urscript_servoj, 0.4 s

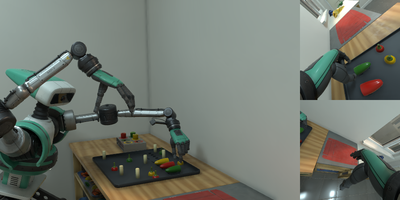R joints 22 119 34 91 115 -89 17, 458 -382 392, 0 0 -100, 100 0 0, 96, tips 15 -12 123, 21 106 124, 4 106 125, -13 107 122, -28 104 102. L joints 113 16 -99 40 128 -66 -53, 716 70 73, 1 0 -100, -35 94 -1, 27, tips 15 -18 125, 15 -76 126, 7 -43 74, -10 -40 66, -21 -39 59. Torso joints 128. Base. Camera 551 -1578 579, 3 99 -13, 100 -3 -3
servoj([0.3883, 2.0815, 0.5974, 1.5933, 2.0010, -1.5493, 0.2991]) # right
rq_move(0) # right
set_thumb([0.015, -0.012, 0.123]) # right
set_index([0.021, 0.106, 0.124]) # right
set_middle([0.004, 0.106, 0.125]) # right
set_ring([-0.013, 0.107, 0.122]) # right
set_little([-0.028, 0.104, 0.102]) # right
servoj([1.9792, 0.2834, -1.7269, 0.6915, 2.2393, -1.1472, -0.9214]) # left
rq_move(184) # left
set_thumb([0.015, -0.018, 0.125]) # left
set_index([0.015, -0.076, 0.126]) # left
set_middle([0.007, -0.043, 0.074]) # left
set_ring([-0.010, -0.040, 0.066]) # left
set_little([-0.021, -0.039, 0.059]) # left
set_torso([0.128])
set_base([0.000, 0.000, 0.0000])

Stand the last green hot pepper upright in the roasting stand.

servoj([1.9341, 0.2801, -1.7198, 0.6852, 2.2224, -1.1274, -0.9470]) # left
set_thumb([0.016, -0.018, 0.125]) # left
set_middle([0.007, -0.043, 0.075]) # left
set_ring([-0.010, -0.040, 0.065]) # left
set_base([0.000, 0.000, -0.0002])
